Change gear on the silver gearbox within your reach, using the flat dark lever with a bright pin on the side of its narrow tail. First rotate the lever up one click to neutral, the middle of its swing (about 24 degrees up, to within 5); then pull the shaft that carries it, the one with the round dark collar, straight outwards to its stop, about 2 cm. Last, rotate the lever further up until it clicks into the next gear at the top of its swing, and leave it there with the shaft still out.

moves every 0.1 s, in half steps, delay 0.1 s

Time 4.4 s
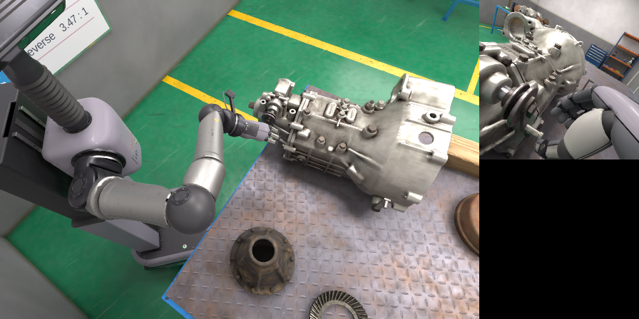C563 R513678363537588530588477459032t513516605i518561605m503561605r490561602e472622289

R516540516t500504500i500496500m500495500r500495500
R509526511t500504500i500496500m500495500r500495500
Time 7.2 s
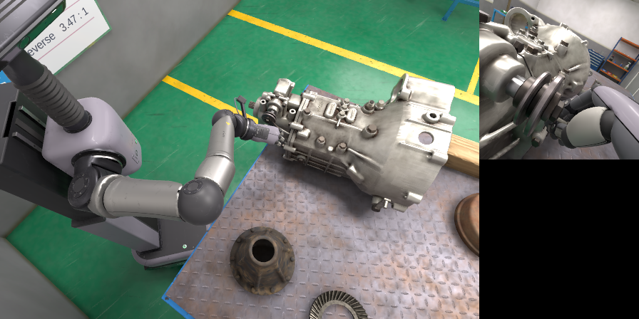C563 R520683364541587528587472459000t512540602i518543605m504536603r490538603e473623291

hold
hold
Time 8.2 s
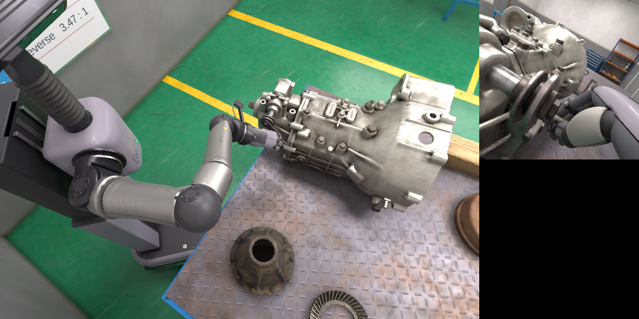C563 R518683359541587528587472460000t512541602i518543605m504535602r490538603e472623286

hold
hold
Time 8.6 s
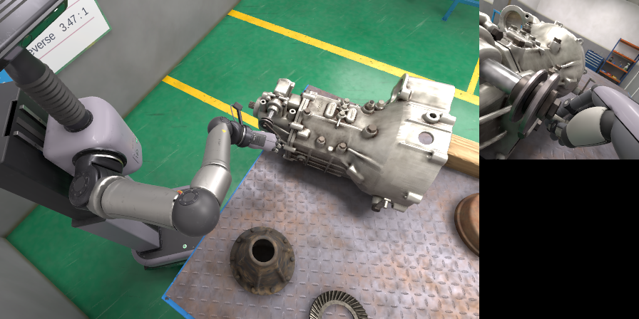C563 R517683358541587528587472460000t513541602i518544605m504535602r490538603e471623285

R501488494500500498500
R507482495500500496500t505531478
R511474495497500494500
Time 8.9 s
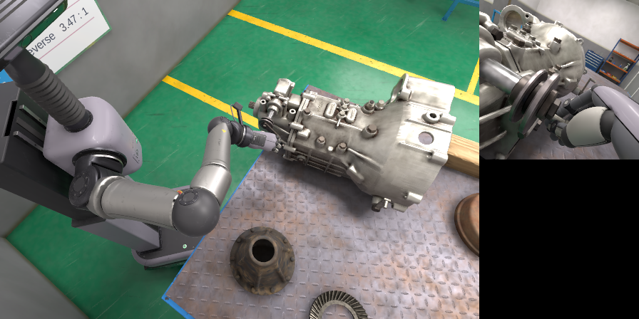C563 R518683358541587528587471460000t513541602i518543605m504534602r490538603e471623285

R513468492
R515464490499500492500
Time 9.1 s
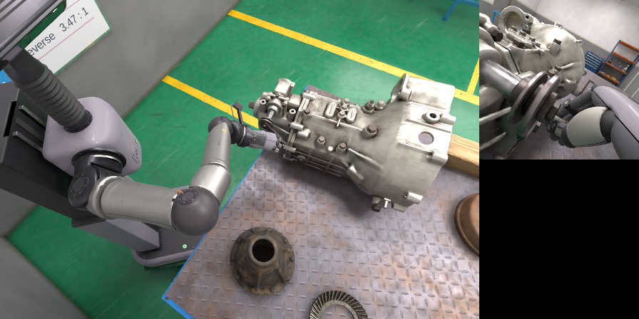C563 R519681358543586527587469460000t513541602i518543605m504534602r490538603e471622286

R511466493499500494500
R505472493499500494500
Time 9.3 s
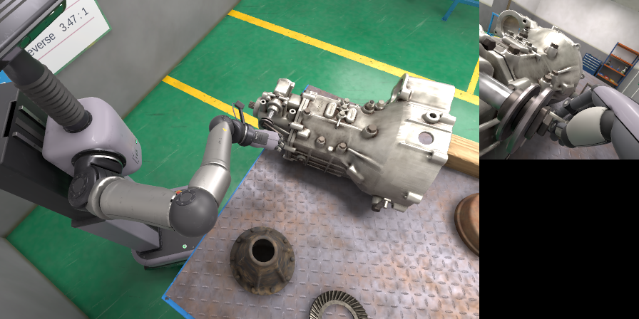C563 R520679357544586527586468460000t513541602i518543605m504534602r490538603e471622285

R501478496
Rt505529479i497475485
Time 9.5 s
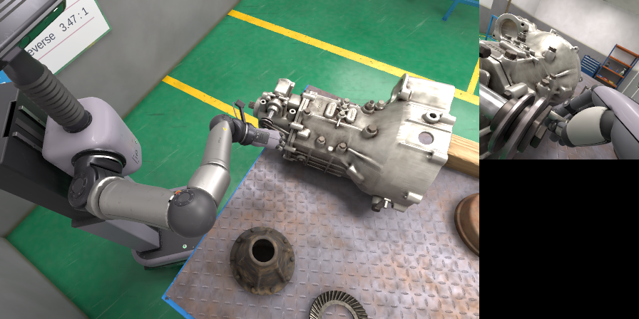C563 R520678357545585526586467460000t512542602i518543605m504532600r490538603e471621285

R500486496500500498500m500497499
hold
Rm500498499
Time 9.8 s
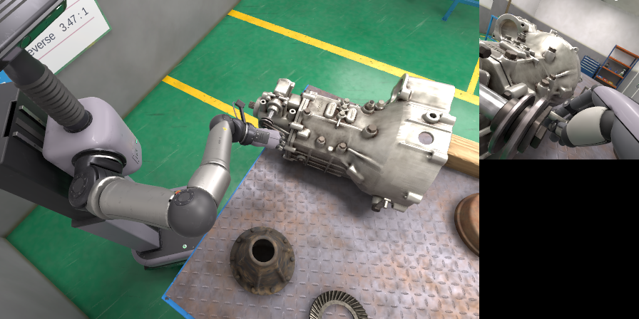C563 R521678357545585526586467461000t513542602i518543605m504532601r490538603e471621285

Rt505530479
hold
R500488498t502517491i498487494m500499500
R500490500t501500500i500499500m500500501
Rt500499500i500502500m500502500r500502500
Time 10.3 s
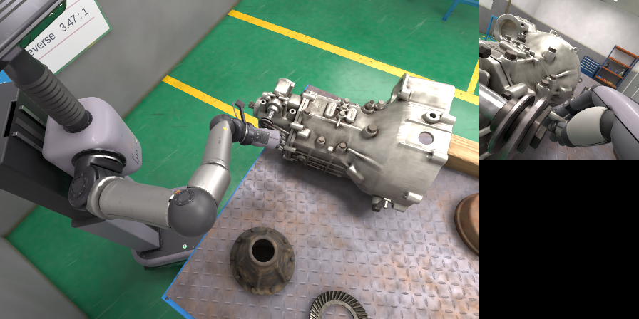C563 R521678357545585526586467460000t513541602i520543605m504532601r490538603e471621285

R498492502t499498500i498503500m500503500r500503500
Rt499498499i499503499m500505500r500505500
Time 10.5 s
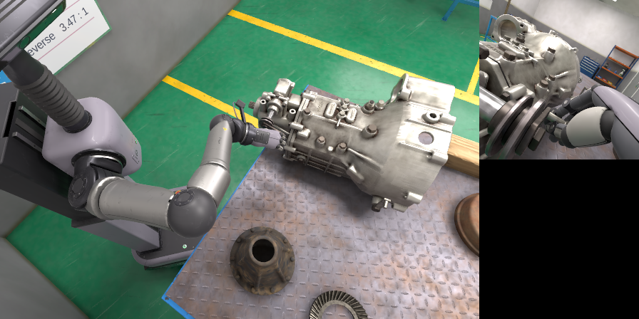C563 R521677357546585526585466460000t513539603i519545606m504532600r490539602e471621285

Rt499491500i499506499m500511502r500514501
R494492501t499478502i500514500m500530506r499520501
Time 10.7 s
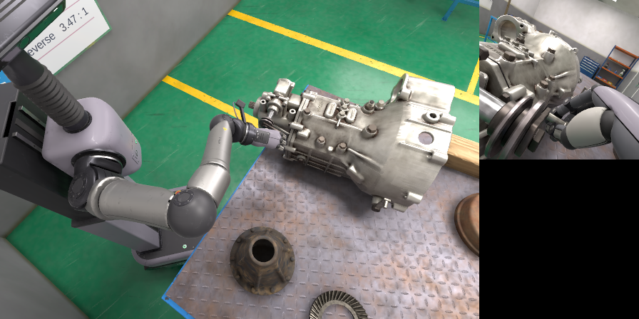C563 R521677357546585526585466460000t514539602i519548605m504534599r490542602e471621285

R492488499t499472502i500521500m500529505r500526500e497502492
R487482496t499471502i499524501m500531503r500525499
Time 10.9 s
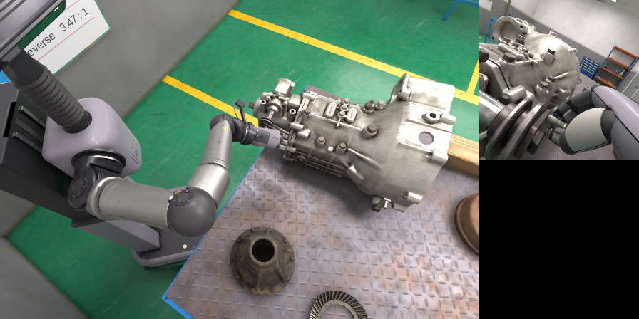C563 R521677357546585526585466460016t513526603i518556605m504552604r489556603e470620285

R481470490t500482501
R472454483i499508500m499511500
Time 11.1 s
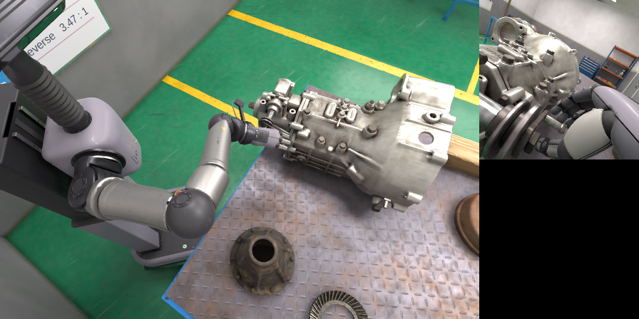C563 R520675356546585526585466461050t512508605i518572606m504569606r489572603e470620283

R463438476
R456428471t500499500
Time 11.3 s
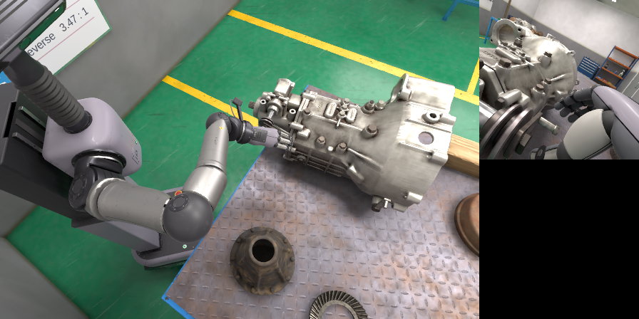C563 R518672355546585526585466460060t512503605i517576606m504575605r489576602e468618281

R453424465m500501500
R453428463
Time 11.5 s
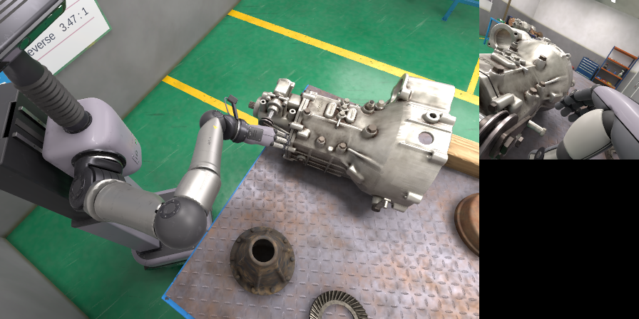C563 R514666352546585526585466460061t512503605i517576606m503576605r489577602e465615277

R457436465
R464448470
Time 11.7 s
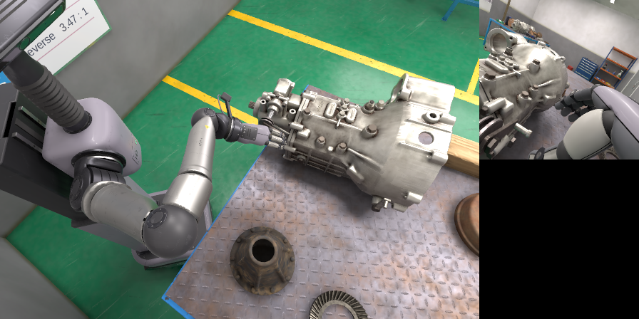C563 R510660349546585526585466460061t512503605i517576606m503576605r489577602e461613273

R473462477
R480474486
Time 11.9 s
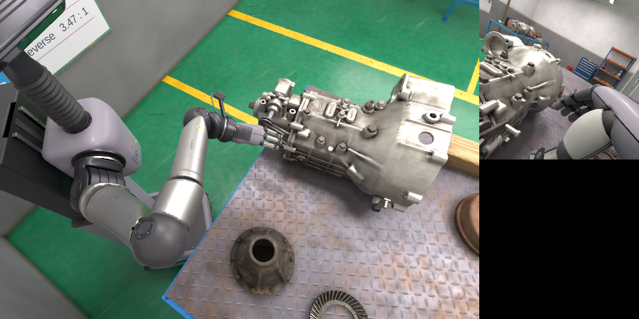C563 R508657347546585526585466460061t512503605i517576606m503576605r489577602e460613271

R489486493
hold
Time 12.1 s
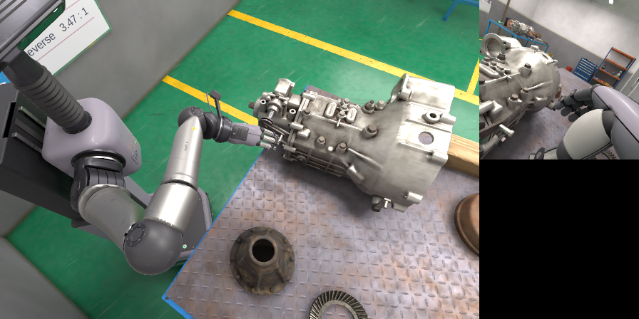C563 R506654345546585526585466460061t512503605i517576606m503576605r489577602e458612269

hold
hold
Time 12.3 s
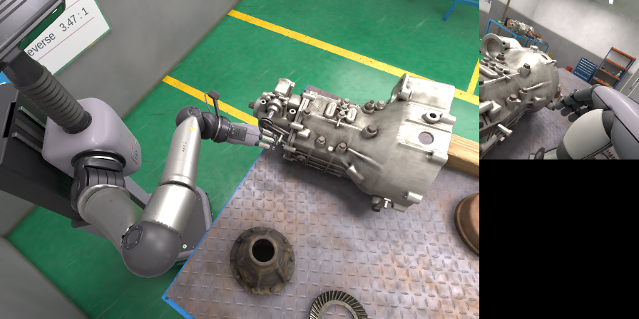C563 R506653345546585526585466461061t512503605i517576606m503576605r489577602e458612269

hold
hold
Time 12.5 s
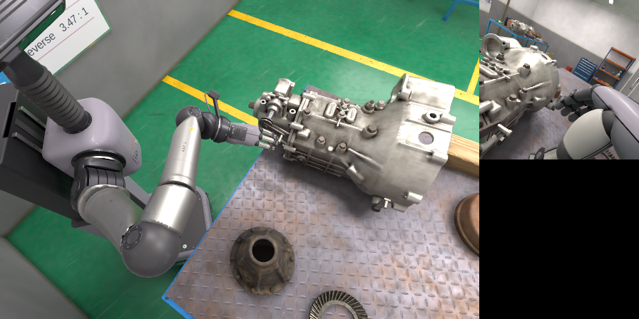C563 R506653345546585526585466461061t512503605i517576606m503576605r489577602e458612269

hold
hold
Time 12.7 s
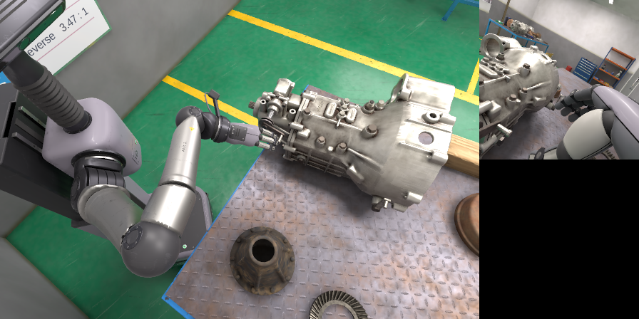C563 R506653345546585526585466460061t512503605i517576606m503576605r489577602e458612269

hold
hold
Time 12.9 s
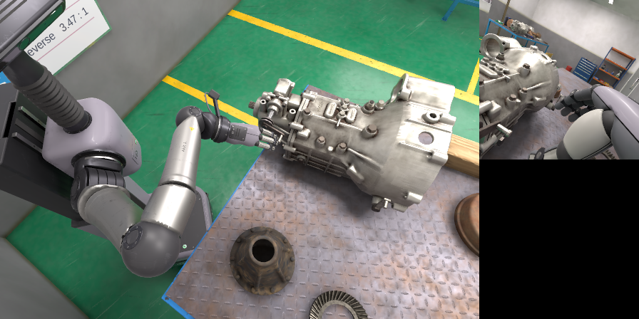C563 R506653345546585526585466460061t512503605i517576606m503576605r489577602e458612269

done
